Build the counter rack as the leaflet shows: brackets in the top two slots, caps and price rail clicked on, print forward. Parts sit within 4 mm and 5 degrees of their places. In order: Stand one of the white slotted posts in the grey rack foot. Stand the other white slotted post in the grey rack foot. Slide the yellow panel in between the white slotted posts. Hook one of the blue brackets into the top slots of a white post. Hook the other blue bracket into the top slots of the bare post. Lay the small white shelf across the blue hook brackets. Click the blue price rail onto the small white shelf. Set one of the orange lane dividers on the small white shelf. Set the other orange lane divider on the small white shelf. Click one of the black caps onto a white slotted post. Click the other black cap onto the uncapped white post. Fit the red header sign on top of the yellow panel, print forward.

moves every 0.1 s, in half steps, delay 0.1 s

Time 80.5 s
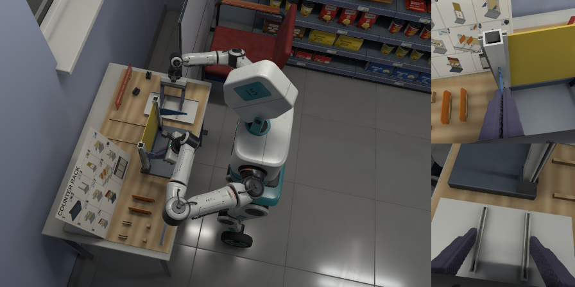C564 R471936510490587451402500519093e552877549 L459890419444582511520500598002e487824338

L498510500
L500512500
L500512500
hold
L500502500
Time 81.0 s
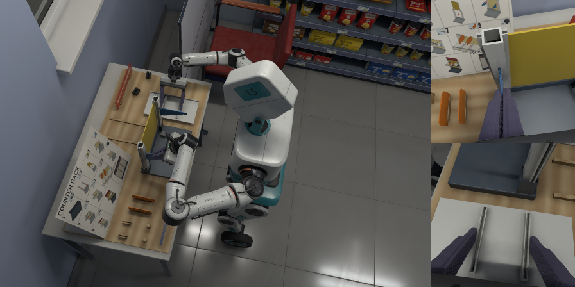C564 R471936510491587451402500519093e552877549 L458892420444582511520500598002e486826338

hold
hold
L500500500500500500536
hold
hold
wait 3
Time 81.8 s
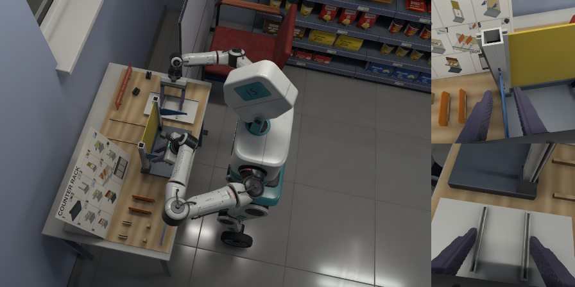C564 R471936510490587451402500519093e552877549 L458893420444582511520500598038e486826338

R500478502500502500500 L506476500
R502438504500504500500 L514432497
R501404510502510498500 L516418495496506498500
R507392520506522496500 L512440495492518494500e519468481
R510394527506530496500 L502470494490528491500
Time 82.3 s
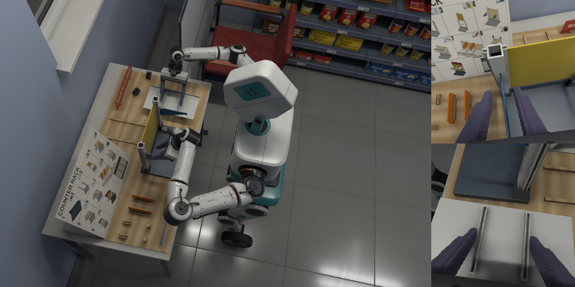C564 R471922511489588453403501525093e552873551 L461880419445583512523501597038e489821337

R515394525506532496500 L501486488490532491500
R517396517506532494500 L503496478490534491500
R517396509506532496500 L504502468492536492500
R520400501506534496500 L504510460492536492500
R523404491504534498500 L507518450492536494500
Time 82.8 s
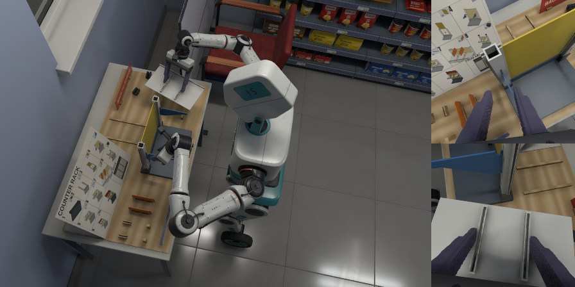C564 R476894516479591465416502555093e557862557 L461878413457588520553506585038e494822326

R525408477504534498500 L510528436494536494492
R528412462504534498500 L512534425494536494500
R531420446502534500500 L515542415494536494500
R534432432502532502500e474466494 L515548409496534494500
R531444424502532502500 L517552409496534496500
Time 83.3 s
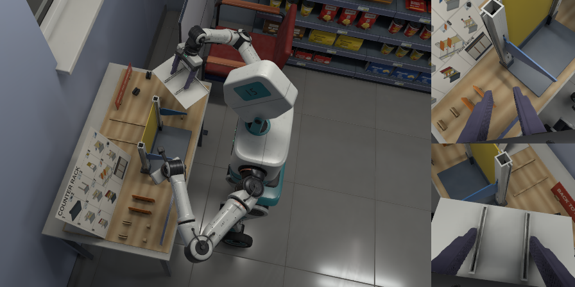C564 R483871507470593477439500580093e555853557 L464887394471591528578506562030e508833307

R523456415500534502500 L517554411496536496500
R511472411500534502500 L515556417498538496500
R503488410500534502500e454426473 L514554427500538496500
R495500410498534504500e464412472 L514550437500538496500
R491508413498534506500e447436455 L515548447500538498500
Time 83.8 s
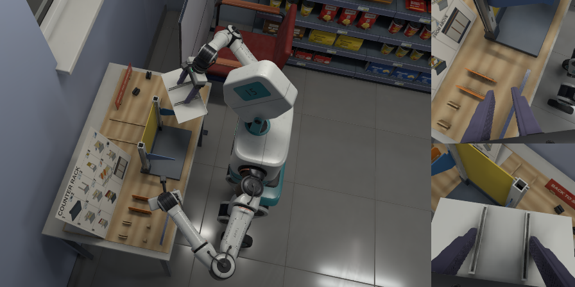C564 R487863484462592491469497595093e541841551 L468902372486592535595503532030e529843294

R483518413498534506500e428462438 L512548459502538498500
R475526412498534506500e432456430 L512546465504536498500
R471532412498532508500e435460420 L512544473504536500500
R469538414497532510500e433478410 L511542481506538500500
R467538420495530510500 L511552489506534498500
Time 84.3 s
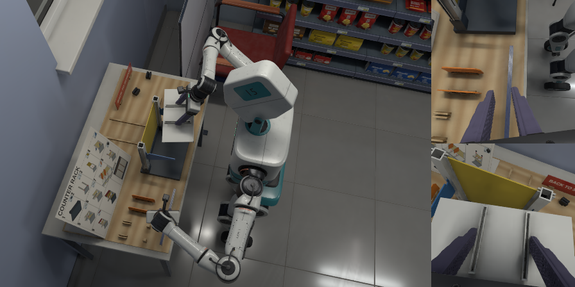C564 R482871460455589503502497600093e523827533 L472914362500591541600501497030e534845292

R468536434496526508500 L506570494504526500500
R469530456498518506500 L506564498502516500500
R463526482 L504532498
R468518500498502502500 L500506500
R484508505
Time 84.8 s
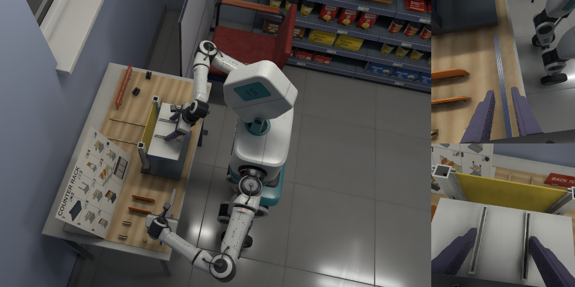C564 R472880447451587510519499598093e512827515 L474927361508590543598501480030e530847294

L500498500
hold
hold
R498498500 L502522504502500502500
R496500498 L502544508502500504500
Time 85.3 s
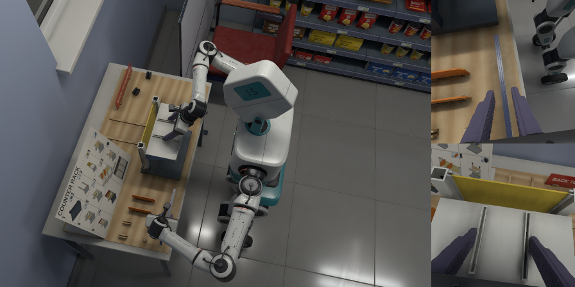C564 R471881448451587510519500598093e512829516 L473927361507590543598501481030e530846294

R496506498 L502548508
R498512500 L502536508500500500470
R502518500 L502520504
R502518500
R502510500
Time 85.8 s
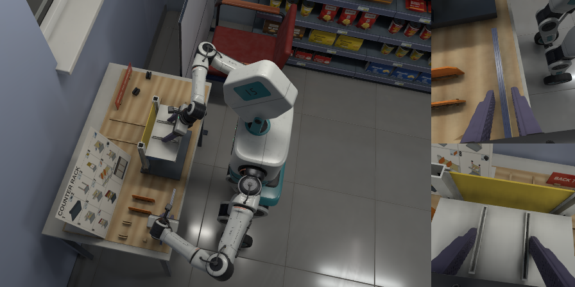C564 R470884448451587510519500598093e511830516 L474937363507590544598502480026e527848295

L500498500
hold
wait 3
R500500500500500498521
hold
hold
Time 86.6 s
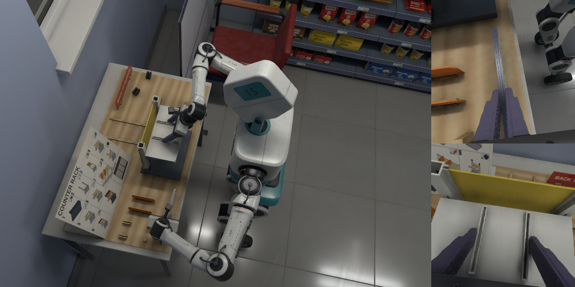C564 R470885448451586509519500598093e511831516 L474937363507590544598502480010e527848295

hold
hold
hold
R502482500 L500476500
R508450502 L502434502
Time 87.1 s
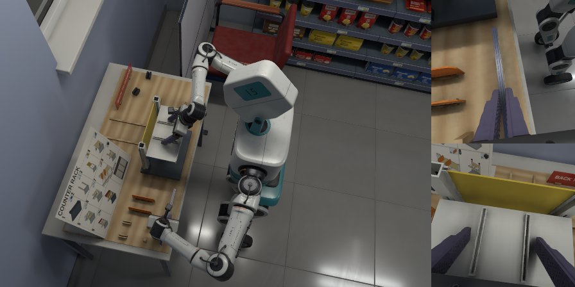C564 R470885448451587509519500598114e511831516 L474937363507590544598502480010e527848295

R511442513500502500500 L510406507
R510460531500506500500 L521404513500500500500
R511482557500510498500e530474542 L528410528
R517490585498516498500e546472565 L531410544
R522494603498518498460e554490575 L533410556
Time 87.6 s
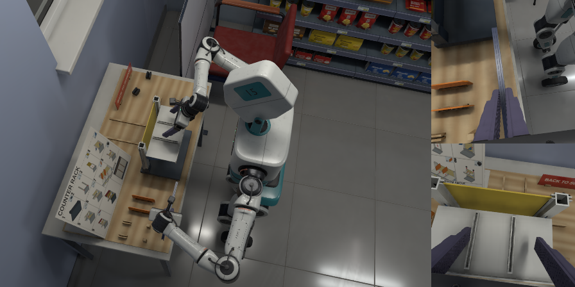C564 R473875454452587511523500597114e515825521 L478915366506590544598503481010e534846292

R524498608500518496460e556506575 L530416568
R522502607500518496460e560512572 L524424576
R522504607500520496500 L519430581e447472523
R526508608500520498500 L519434587e438464528
R528512606500518498463 L519440591e432462538
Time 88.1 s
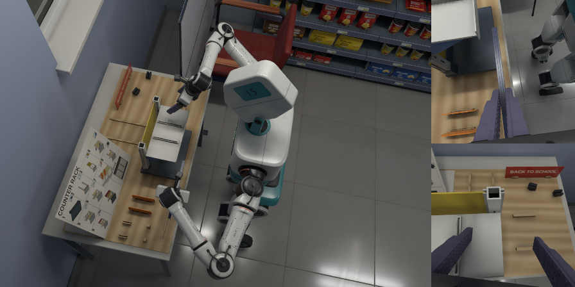C564 R479874483457588518540501592097e532825541 L485892384506590543598502481010e525841295

R528516604500518498500 L516450597e427460548
R528520604500518498500 L514456601
R530526602500518498500 L514464603502500500500
R530530600502516498500 L512472607
R530534598502516498500 L510482609
